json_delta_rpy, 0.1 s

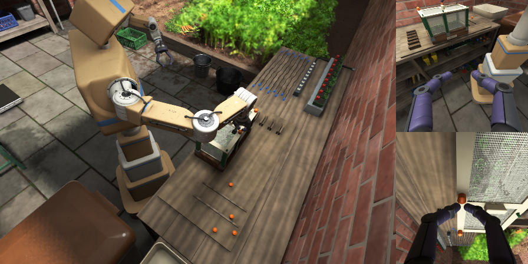R 528 -370 258, 31 17 -94, -50 87 -1, 5, tips 0 -11 145, 0 11 146. L 370 340 239, 1 -86 -51, -100 -1 0, 38, tips 0 28 146, 0 -27 146. Base. Camera 11 -858 1073, 29 54 -79, 90 -42 4

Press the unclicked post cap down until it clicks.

{"right": {"position": {"x": 0.0, "y": 0.0, "z": -3.0}, "grip": 0.00, "thumb": {"thumb_x": 0.0, "thumb_y": 2.3, "thumb_z": 0.0}, "index": {"index_x": 0.0, "index_y": -1.1, "index_z": 0.0}}, "left": {"grip": 0.31}}
